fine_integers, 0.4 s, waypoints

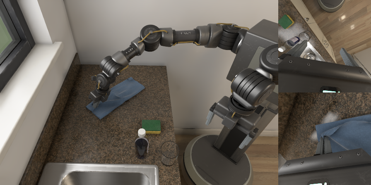R 661 -617 29, 30 -23 -92, -95 -16 -27, 2. L 528 -4 308, 0 0 -100, 0 100 0, 110. Camera 974 50 850, -49 -50 -72, -72 69 1
66077,-61730,2930,-22906,20207,-6041,246,52830,-406,30781,-3,-31413,-12,11000

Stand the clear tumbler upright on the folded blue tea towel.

66509,-62144,2730,-22864,20164,-6169,2246,52768,-333,30784,-1,-31417,-2,11000
